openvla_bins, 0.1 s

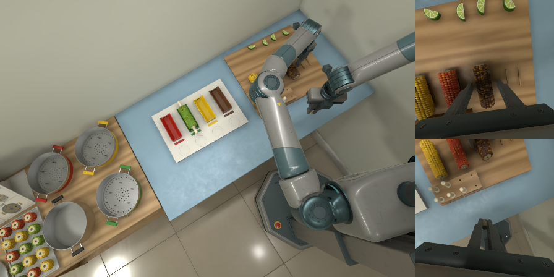R 454 -123 980, 7 26 96, 100 3 -8, 14. L 424 -365 1147, 7 25 96, 91 -42 4, 70. Base. Camera 1086, -7 -25 -96

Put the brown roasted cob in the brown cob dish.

128 128 128 128 128 128 0 128 128 128 128 128 128 66 128 128 128
